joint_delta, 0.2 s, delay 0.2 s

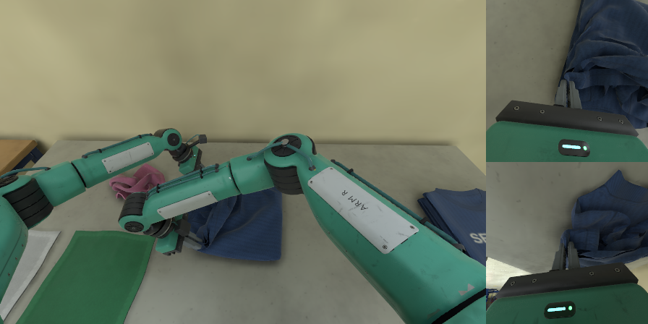R joints 78 -20 -113 75 88 -101 8, 406 138 851, 0 -53 -85, 100 0 0, 6. L joints 65 35 -80 77 98 -61 -59, 666 132 853, -1 -53 -85, -100 1 0, 4. Torso joints 684. Base. Head 0 46. Camera 137 3 1476, 69 0 -72, 0 -100 0

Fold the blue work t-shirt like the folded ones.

R494490496471496502482499 L497523485534501517509498 T499 B500500500
